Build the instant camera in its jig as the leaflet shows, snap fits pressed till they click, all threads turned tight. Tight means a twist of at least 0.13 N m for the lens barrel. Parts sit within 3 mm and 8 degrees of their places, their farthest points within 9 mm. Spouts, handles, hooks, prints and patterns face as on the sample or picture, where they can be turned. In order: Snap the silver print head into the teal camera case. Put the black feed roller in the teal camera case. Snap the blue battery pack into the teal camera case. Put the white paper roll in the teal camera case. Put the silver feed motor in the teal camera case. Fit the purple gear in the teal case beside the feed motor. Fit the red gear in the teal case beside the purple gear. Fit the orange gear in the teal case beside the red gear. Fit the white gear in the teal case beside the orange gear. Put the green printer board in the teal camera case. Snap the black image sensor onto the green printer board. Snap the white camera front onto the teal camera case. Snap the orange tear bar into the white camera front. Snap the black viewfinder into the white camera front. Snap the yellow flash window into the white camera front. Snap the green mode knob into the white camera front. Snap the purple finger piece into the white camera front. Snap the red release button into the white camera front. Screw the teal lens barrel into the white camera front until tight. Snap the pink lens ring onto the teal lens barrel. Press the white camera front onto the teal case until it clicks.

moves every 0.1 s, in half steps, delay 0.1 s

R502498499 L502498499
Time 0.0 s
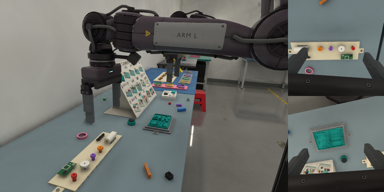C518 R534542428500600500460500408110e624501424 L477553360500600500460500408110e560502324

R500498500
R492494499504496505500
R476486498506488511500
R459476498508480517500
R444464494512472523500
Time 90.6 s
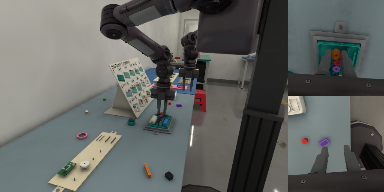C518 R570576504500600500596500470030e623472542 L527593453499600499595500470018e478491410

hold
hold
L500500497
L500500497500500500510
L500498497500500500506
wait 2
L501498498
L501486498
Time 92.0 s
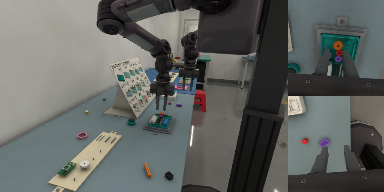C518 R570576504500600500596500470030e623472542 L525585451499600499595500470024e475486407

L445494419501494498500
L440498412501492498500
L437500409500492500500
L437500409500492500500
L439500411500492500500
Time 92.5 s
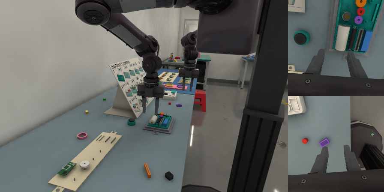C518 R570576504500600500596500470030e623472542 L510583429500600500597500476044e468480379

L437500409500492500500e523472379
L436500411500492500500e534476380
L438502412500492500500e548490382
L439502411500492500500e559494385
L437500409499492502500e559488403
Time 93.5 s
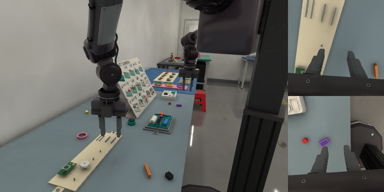C518 R570576504500600500596500470030e623472542 L473584378500600500600500492044e496471319

L444502420499494502500
L454508436
L469518453500498500500
L483522473
L495518491
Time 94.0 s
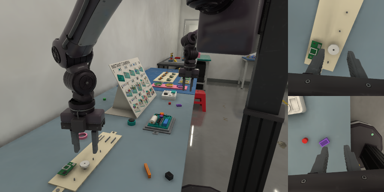C518 R570576504500600500596500470030e623472542 L461586361500600500600500496044e499470317

L501508498
hold
L503498500
hold
hold
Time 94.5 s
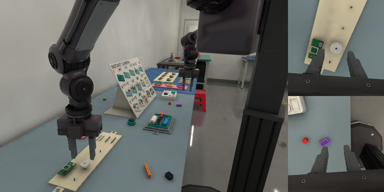C518 R570576504500600500596500470030e623472542 L460589359500600500600500496044e498471318

hold
L503498503
L502498504
L503498503
hold
hold
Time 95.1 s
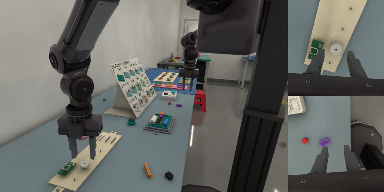C518 R569576504500600500596500470030e623472542 L460589360500600500600500496044e498471318

hold
L500508500
L501518498
L503524500
L502524501
L503520500
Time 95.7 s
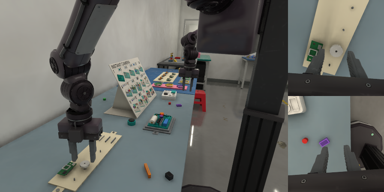C518 R569576504500600500596500470030e623472542 L460592360500600500600500496044e496471319

L503512500
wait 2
L503498500500500500460
L503498500500500500460
L502498501500500500460
hold
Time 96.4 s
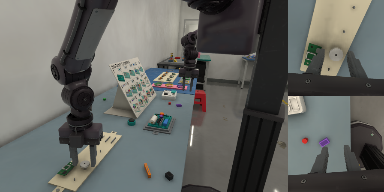C518 R570576504500600500596500470030e623472542 L460596360500600500600500496044e494472321

hold
L503498500500500503466
hold
L503498500500500500500
L501496498
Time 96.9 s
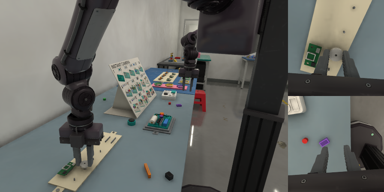C518 R570576504500600500596500470030e623472542 L460596360499600500600501496025e495472320

L500486500
L502472501
L506456508
L514446517
L524452533500502500500
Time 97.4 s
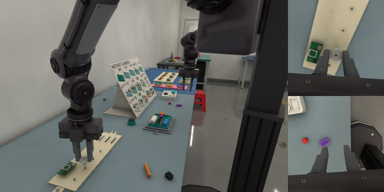C518 R569576504500600500596500470030e623472542 L461588361500600501600500496025e499470317

L536466551500504500500
L548480568500506500500
L556490583500508500500
L561496589498508499500
L563496591500508500500
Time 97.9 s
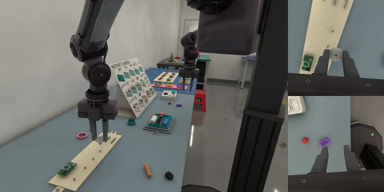C518 R570576504500600500596500470030e623472542 L471582376500600500600500491025e496471319

L564494589500508500500e442514558
L564494589501508498500e437510573
L561496589501508498500
L563496591500508500500
L564496589500508500500
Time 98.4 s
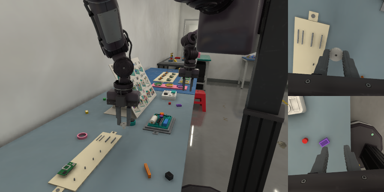C518 R570576504500600500596500470030e623472542 L487581401500600500599500484025e480474337

L561496589500508500500e453520617
L564496589500508500500e462518627
L563494591500508500500
L563494591501508498500
L562496588501508498500
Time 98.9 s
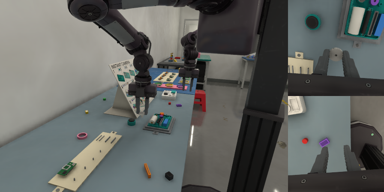C518 R570576504500600500596500470030e623472542 L504580426500600500597500476025e469480370

L561496587502508501500
L558498584502506501500e520504617
L547506565e522490599
L533516545500502500500e522498570
L516520524
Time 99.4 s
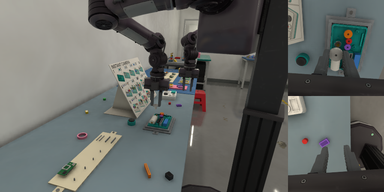C518 R570576504500600500596500470030e623472542 L521581451500600500596500470025e473483404

L506518508
L501510498
hold
hold
hold
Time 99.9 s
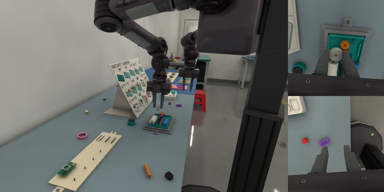C518 R570576504500600500596500470030e623472542 L522584453500600500595500470025e474485406

hold
hold
L498500496
hold
hold
